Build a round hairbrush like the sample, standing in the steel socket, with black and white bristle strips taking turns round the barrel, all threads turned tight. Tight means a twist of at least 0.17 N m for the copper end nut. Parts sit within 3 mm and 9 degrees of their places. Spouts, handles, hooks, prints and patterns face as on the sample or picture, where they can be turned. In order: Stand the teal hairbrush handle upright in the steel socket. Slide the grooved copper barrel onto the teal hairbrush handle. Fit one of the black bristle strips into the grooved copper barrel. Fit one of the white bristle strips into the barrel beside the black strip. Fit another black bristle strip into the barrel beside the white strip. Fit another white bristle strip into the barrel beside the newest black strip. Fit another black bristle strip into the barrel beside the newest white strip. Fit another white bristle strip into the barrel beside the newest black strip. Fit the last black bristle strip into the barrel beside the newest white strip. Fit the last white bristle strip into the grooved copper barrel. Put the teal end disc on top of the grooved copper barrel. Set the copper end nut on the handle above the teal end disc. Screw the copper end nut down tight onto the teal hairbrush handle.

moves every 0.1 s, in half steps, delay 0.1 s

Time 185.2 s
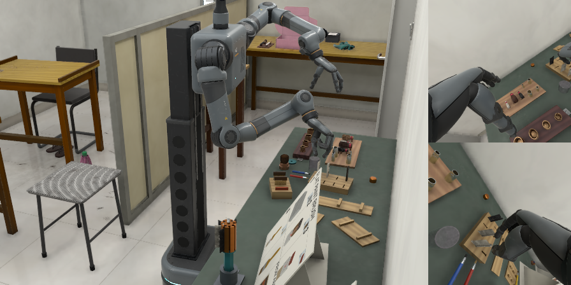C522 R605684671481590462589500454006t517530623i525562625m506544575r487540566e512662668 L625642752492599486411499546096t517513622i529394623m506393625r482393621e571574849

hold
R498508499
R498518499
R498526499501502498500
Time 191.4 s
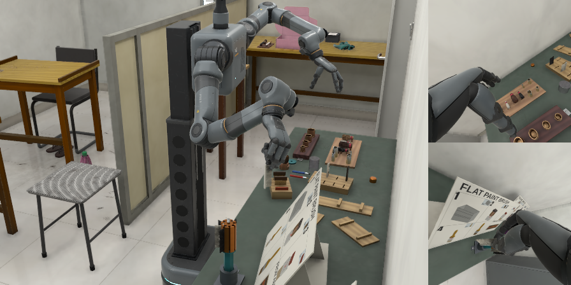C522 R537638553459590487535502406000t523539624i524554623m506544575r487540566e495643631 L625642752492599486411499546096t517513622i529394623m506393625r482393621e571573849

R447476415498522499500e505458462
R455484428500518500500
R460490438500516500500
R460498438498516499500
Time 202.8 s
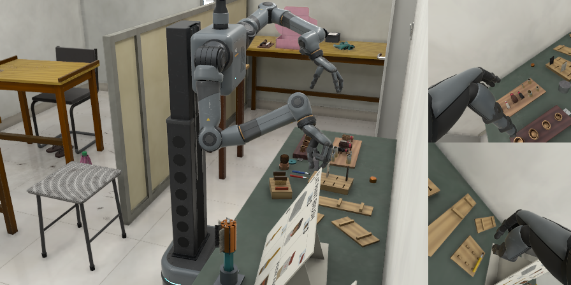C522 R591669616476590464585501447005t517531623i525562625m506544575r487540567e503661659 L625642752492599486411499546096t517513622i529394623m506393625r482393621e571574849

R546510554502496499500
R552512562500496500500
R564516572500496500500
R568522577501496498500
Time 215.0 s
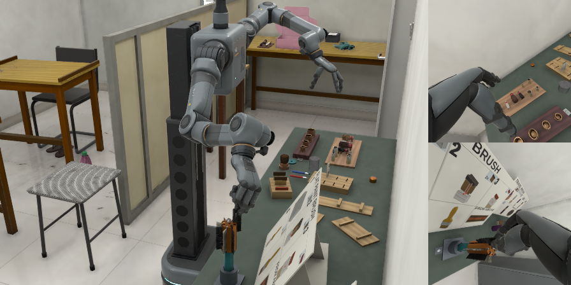C522 R515655522459589480542499409000t523540624i524555623m506544575r487540567e484638628 L625642752492599486411499546096t517513622i529394623m506393625r482393621e571573849

R496514505500476500500
R494514506501476498500
R494514506501476498500
R494512505500476500500
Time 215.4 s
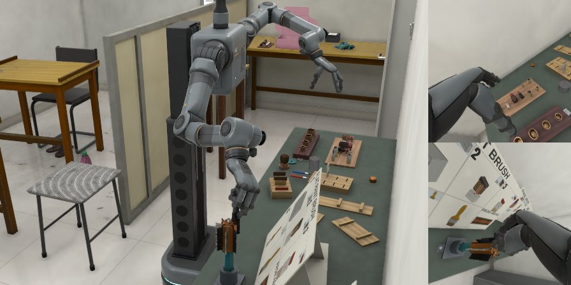C522 R515658523464589473558499419000t523540624i524555623m506544575r487540567e479639631 L625642752492599486411499546096t517513622i529394623m506393625r482393621e571573849

R494514505500474500500
R494518505500474500500
R494520505500480500500
R497520503500488500500
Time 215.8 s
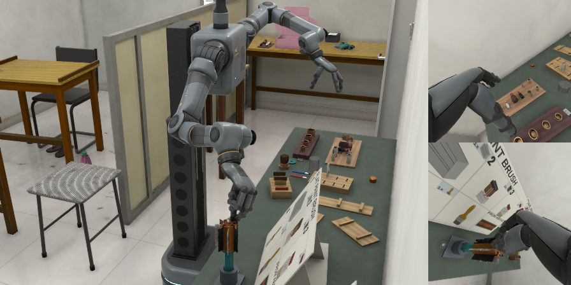C522 R514661524469589466573499431000t523540624i524555623m506544575r487540567e474640634 L625642752492599486411499546096t517513622i529394623m506393625r482393621e571573849

R499512502500494500500
hold
R500500500
hold
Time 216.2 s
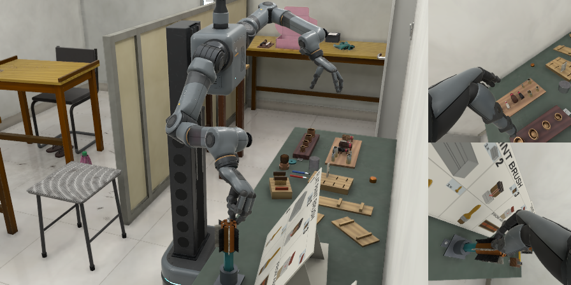C522 R514663524471589465575499434000t523540624i524555623m506544575r487540567e474640634 L625642752492599486411499546096t517513622i529394623m506393625r482393621e571573849

R500500500t500496500i500502500
Rt501497500
Ri500502500
Rt501498500i500502500
Rt500499500i500502500
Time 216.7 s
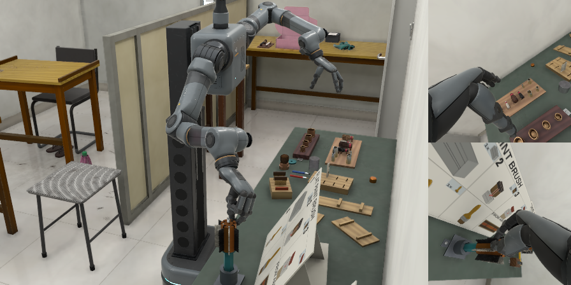C522 R514664524471589465575499434000t524537624i524557623m506544575r487540567e474640634 L625642752492599486411499546096t517513622i529394623m506393625r482393621e571573849

hold
hold
Rt499499500i500499500
Ri500498500
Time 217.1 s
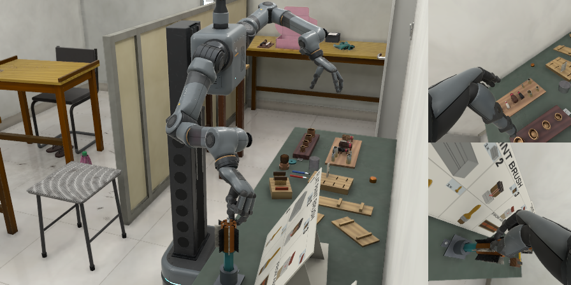C522 R514664524471589465575499434000t524536624i525558623m506544575r487540567e474640634 L625642752492599486411499546096t517513622i529394623m506393625r482393621e571573849

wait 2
Ri500500501
hold
Ri500501501
R501494502i500502500
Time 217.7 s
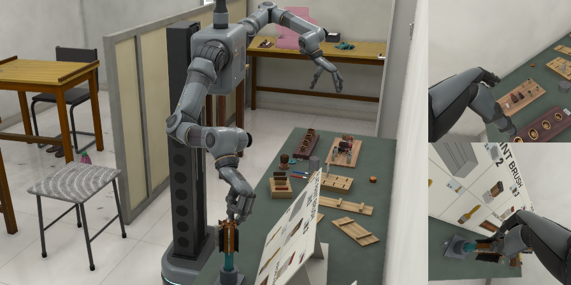C522 R514664524471589465575499434000t523535624i524557624m506544575r487540567e474640634 L625642752492599486411499546096t517513622i529394623m506393625r482393621e571573849

R503486503
R505474506i500501500
R506466508
R505472506
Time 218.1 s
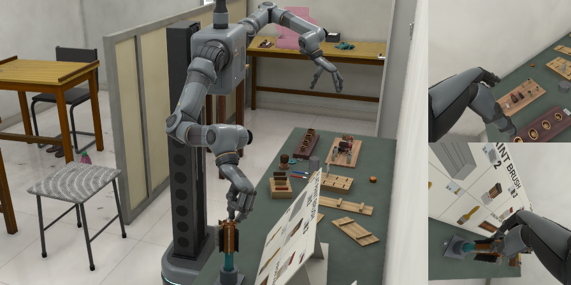C522 R514659525471589465575499434000t523535624i525559624m506544575r487540567e473639633 L625642752492599486411499546096t517513622i529394623m506393625r482393621e571573849

R503482503
R501490502
hold
hold
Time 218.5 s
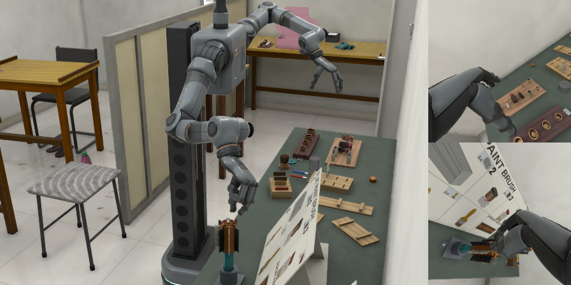C522 R515656526471589465575499434000t523535624i525559624m506544575r487540567e473639633 L625642752492599486411499546096t517513622i529394623m506393625r482393621e571573849

Rt494495500i500503501
Rt494490500i501509501
Rt495485500i501514501
Rt498482500i501515500
Rt499481500i501517500
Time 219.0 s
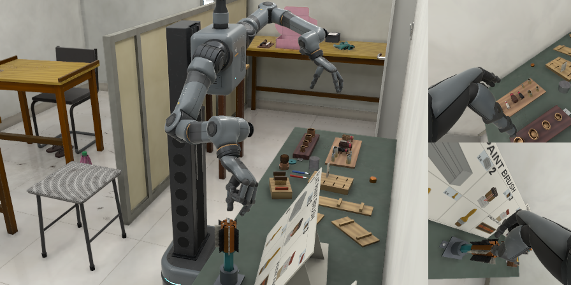C522 R515656526471589465575499434016t517524624i526570625m506544575r487540567e473638633 L625642752492599486411499546096t517513622i529394623m506393625r482393621e571573849

Rt500482500i502518500
Rt500483500i502519500
Rt501483500i502518500
Rt501485498i502516498
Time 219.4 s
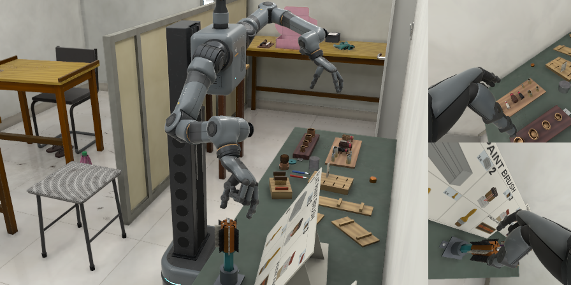C522 R515656526471589465575499434046t517504624i527589626m506544575r487540567e473638633 L625642752492599486411499546096t517513622i529394623m506393625r482393621e571573849

Rt500490498
Rt500493498
hold
hold
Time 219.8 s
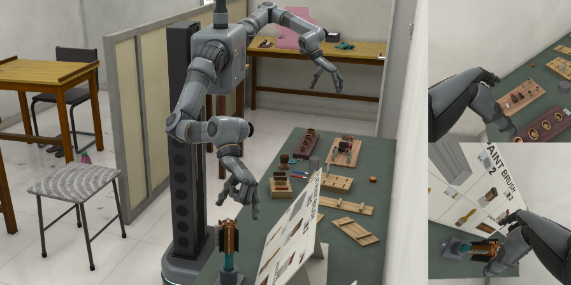C522 R515656526471589465575499434068t517489622i529605624m506544575r487540567e473638633 L625642752492599486411499546096t517513622i529394623m506393625r482393621e571573849

hold
hold
R507500511t500505501i500496501
R518502522501498498500t500513502i499489501
R531504541t500518502i499485501
